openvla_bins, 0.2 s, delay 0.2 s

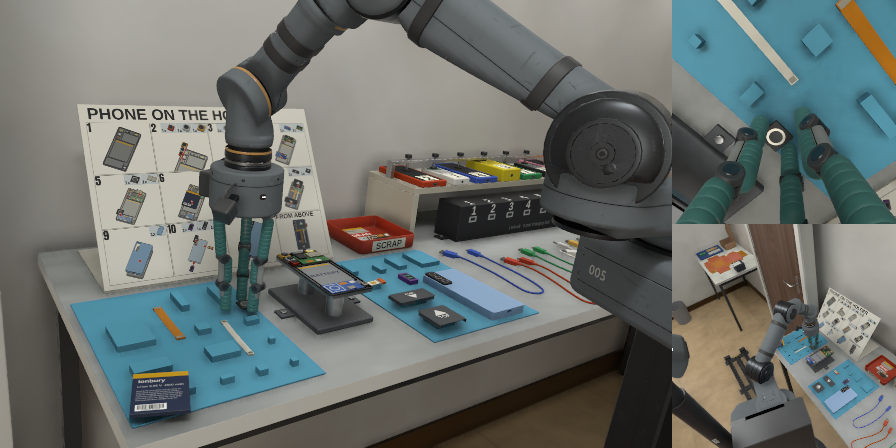R -140 109 849, -10 95 30, -83 9 -55, 29. Base. Camera 390, 10 -95 -30

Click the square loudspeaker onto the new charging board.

155 114 117 128 127 128 53 128 128 128
